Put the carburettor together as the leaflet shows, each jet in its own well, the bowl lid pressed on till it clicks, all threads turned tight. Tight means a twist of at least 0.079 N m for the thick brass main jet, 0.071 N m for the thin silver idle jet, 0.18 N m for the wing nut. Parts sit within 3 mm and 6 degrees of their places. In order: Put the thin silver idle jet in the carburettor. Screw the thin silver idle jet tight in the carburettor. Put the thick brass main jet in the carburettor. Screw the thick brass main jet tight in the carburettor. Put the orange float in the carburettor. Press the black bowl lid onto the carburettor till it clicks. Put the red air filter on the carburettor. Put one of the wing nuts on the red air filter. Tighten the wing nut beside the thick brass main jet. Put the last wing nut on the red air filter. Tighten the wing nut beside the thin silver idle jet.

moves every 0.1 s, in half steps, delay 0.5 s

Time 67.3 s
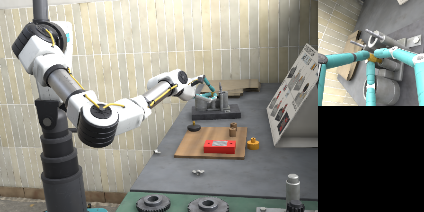C515 R545592625568529568479596480012t500490699i512506699m488507699e453576498

R499490502499500502500t500497501m500501500
R500474503498500506500
R502464504495504519500
R502464507488508539500
R504472508481514558500
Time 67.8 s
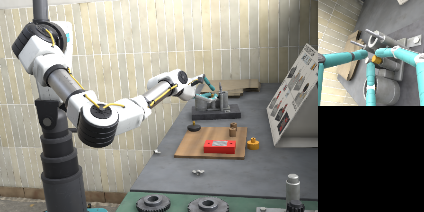C515 R545592625568529568479596480018t500486699i514507699m486508700e453576498

R504478511477518570500e596426556
R505482514473524575500e606420576
R505484514469528577500
R505486514466530575500
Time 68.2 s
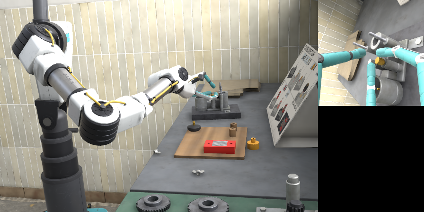C515 R546589625567534567473594479020t500484700i515508699m486508700e457572499

R505486514464534573500
R507488513462536569500
R509488514459540567500
R509490514454540563500
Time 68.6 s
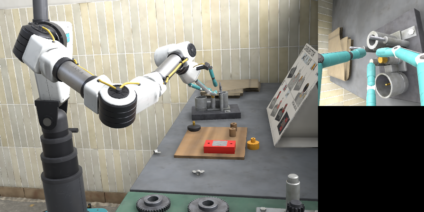C515 R547588625555564554439575474020t500484700i515508699m486509700e473561510

R508492516451542561500
R505492514457536550500
R503494510471526531500
hold
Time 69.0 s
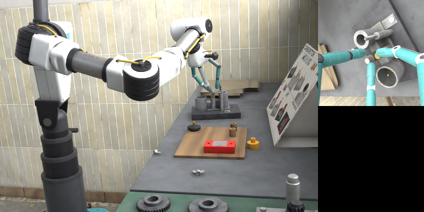C515 R547589626531590532411539477020t500484700i515508699m486509700e487548530

R498496499
hold
hold
hold
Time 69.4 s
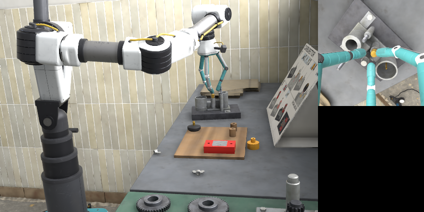C515 R547588626503600504400504493020t500484700i515508699m486509700e494536554

hold
hold
R498500503
hold
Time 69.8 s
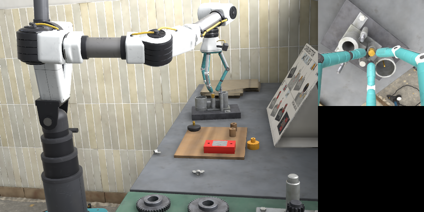C515 R546588626500600501400500496020t500484700i515508699m486509700e494535556

hold
R499508502500458500500t500496500i503502500m496502500
R497518500498418499500
R497524500498386499500
R496526502498378499500
R488522506500390500500
R478518506500410500500
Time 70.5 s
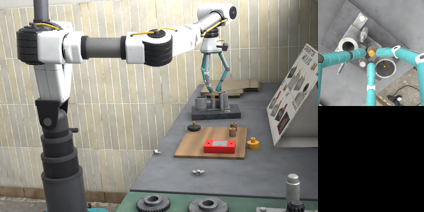C515 R547588626500600500400500496020t500483700i515508699m486509700e494535556

R470512493500440500500
R468504476
R479500474
R493500480
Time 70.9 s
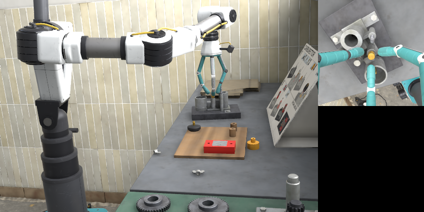C515 R546592626500600500419500441027t500481699i517510700m482511700e494536555

R509498484
R517500485t500506498
R519500482t500507498
R521500486t500509498
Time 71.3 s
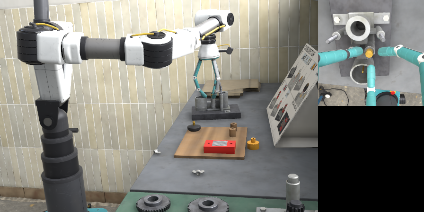C515 R543594624501600500442500418029t500478700i517510700m482511700e494537550

R521500506t500511497
R517498528t500512497
R498496539t500509498
R477496533
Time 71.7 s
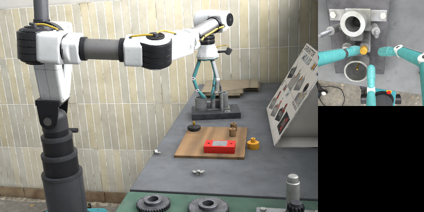C515 R543594623500600501444501417032t500473701i517510700m482511700e493537549

R464498508t500501500
R463498482t500499501
R481498473t500496501
R498500476
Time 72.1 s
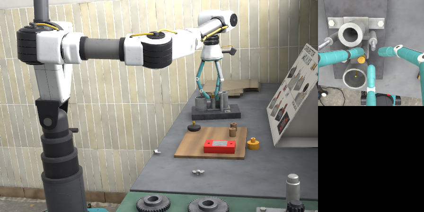C515 R547595623500600500443500418025t500483698i518510700m482511700e494536553

R512500481t500500499
R519500482t500503499
R523500480
R525500484t500506499
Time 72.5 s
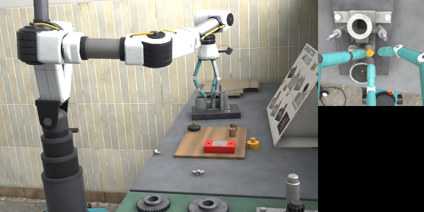C515 R542594624501600500443500418026t500482699i518510700m483510699e494537550

R523500503t500510499
R517500528t500511498
R498498539t500508498
R479498534
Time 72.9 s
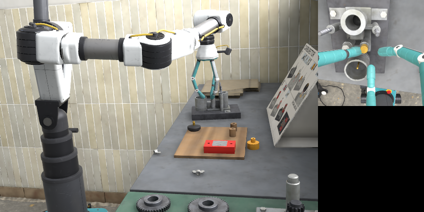C515 R543594623500600501444501417031t500474700i518510700m482510699e493537549

R466496509t500501500e498514493
R465498483t500496501
R479498474t500495501
R498500476
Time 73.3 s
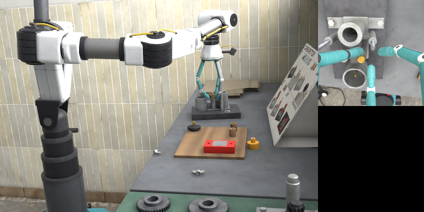C515 R547595623500600500443500418026t500482699i518510700m482510699e494536553

R511498483
R518500483
R522500481t500505499
R525500484
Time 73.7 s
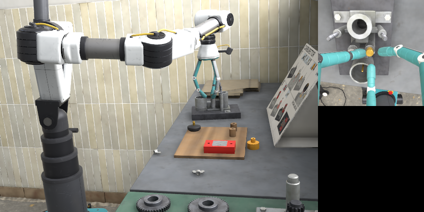C515 R542594624501600500443500418027t500480699i518510700m483510699e493538550

R525500504t500510498
R517498528t500511498
R497498540t500508499
R479498534
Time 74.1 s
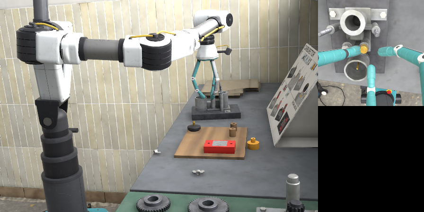C515 R542594623500600501444501417031t500474700i518510700m482510699e493538549

R467498507t500499500
R465498483t500496500
R479498474
R497500478t500498501
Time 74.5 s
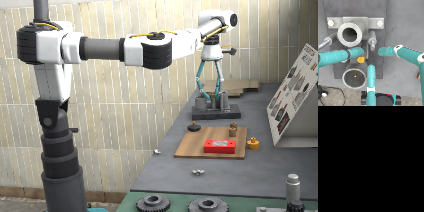C515 R547595623500600500443500418026t500482699i518510700m482510699e494536553

R511498483t500502500
R518500483
R521500483t500506499
R522500484t500508498
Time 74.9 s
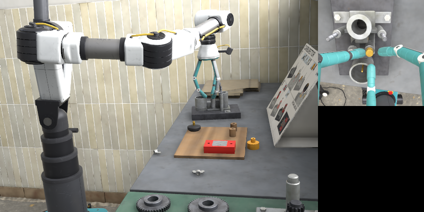C515 R542594624501600500443500418027t500479699i518510700m483510699e493537550

R521500506t500511498
R519498527t500511497
R512498534t500508498
hold
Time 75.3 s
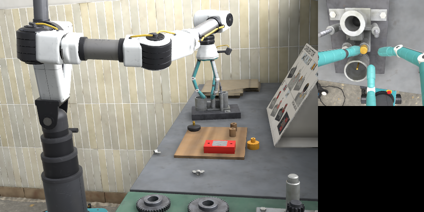C515 R543594623500600501444501417032t500473701i518510700m482510699e493537549

Rt500498501
Rt500495501
hold
hold
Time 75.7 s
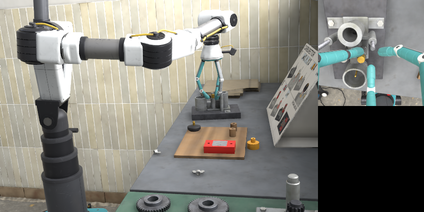C515 R547595623500600500443500418026t500483699i518510700m482510699e494536553

R484496511
R470494513
R461496498
R463496479
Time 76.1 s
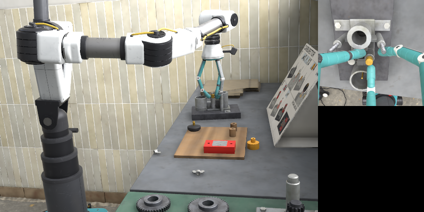C515 R548595625500600500443500418027t500481699i518510700m482510699e494536554

R477498475
R492498481
R509498484t500503500
R518500483t500506499
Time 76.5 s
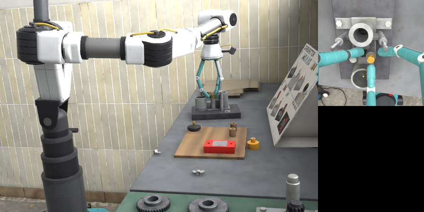C515 R545594626501600500443500418028t500480699i517510700m482510699e494536553

R521500483t500507499
R521500486t500509498
R521500506t500511498
R517498528t500511498
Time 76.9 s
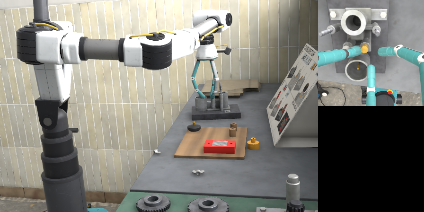C515 R542594623501600500443501418031t500475700i518510700m482510699e493537549

R498498539t500508498
R477498533
R465498506t500498500
R463498482t500495501
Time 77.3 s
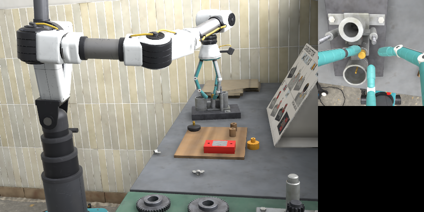C515 R546594621500600500443500418030t500476700i518510700m482510699e493536550

R481498473t500495501
R497498478t500497501
R511498483
R518500483t500504499
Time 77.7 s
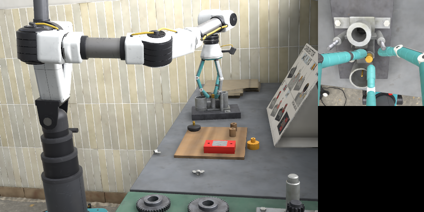C515 R545594626500600500443500418024t500486698i518510700m482510699e494536553

R521500483t500506499
R523500487t500508498
R521500506t500511498
R515498529t500511497
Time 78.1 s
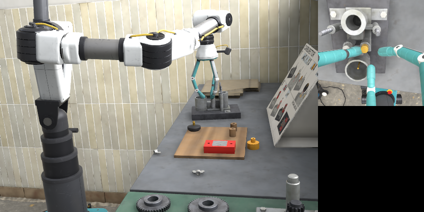C515 R542594623501600500444501417031t500475701i518510700m482510699e493537549

R497498540t500508498
R479498534
R467498507t500499500
R466498482t500496501e496518469
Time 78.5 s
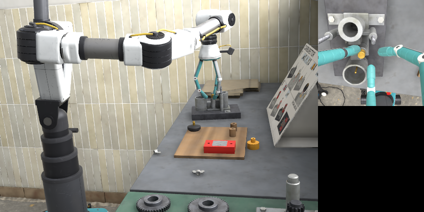C515 R546594621500600500443500418031t500475700i518510700m482510699e493536550

R481498473t500495501
R497498478t500497501
R511500483
R518500483t500504499
